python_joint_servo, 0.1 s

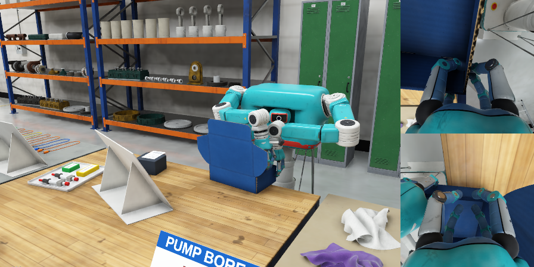R joints 88 5 -59 58 79 -89 113, 486 99 909, 0 16 -99, 70 -71 -12, 28, tips 0 -21 124, 21 0 123, 0 21 123, -20 0 123. L joints 74 40 -72 112 -101 89 -48, 386 105 839, -1 0 -100, -69 -72 0, 9, tips 0 7 116, 10 0 117, 0 -15 120, -5 0 116. Torso joints 389. Base. Camera 1825 674 1454, -80 -54 -26, -56 83 -2
right.servo_j([1.537, 0.084, -1.038, 1.010, 1.381, -1.560, 1.978])
right.gripper.move(0.028)
right.move_thumb(0.000, -0.021, 0.124)
right.move_index(0.021, 0.000, 0.123)
right.move_middle(0.000, 0.021, 0.123)
right.move_ring(-0.020, 0.000, 0.123)
left.servo_j([1.289, 0.691, -1.249, 1.952, -1.756, 1.559, -0.836])
left.gripper.move(0.009)
left.move_thumb(0.000, 0.007, 0.116)
left.move_index(0.010, 0.000, 0.117)
left.move_middle(0.000, -0.015, 0.120)
left.move_ring(-0.005, 0.000, 0.116)
torso.move(0.389)
base.move(0.000, 0.000, 0.000)

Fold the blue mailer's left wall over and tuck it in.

right.servo_j([1.536, 0.086, -1.038, 1.013, 1.381, -1.560, 1.979])
right.gripper.move(0.018)
right.move_thumb(0.000, -0.016, 0.123)
right.move_index(0.017, 0.000, 0.123)
right.move_middle(0.000, 0.017, 0.123)
right.move_ring(-0.016, 0.000, 0.123)
left.gripper.move(0.000)
left.move_thumb(0.000, 0.005, 0.114)
left.move_index(-0.002, 0.000, 0.110)
left.move_middle(0.000, 0.006, 0.107)
left.move_ring(0.006, 0.000, 0.109)
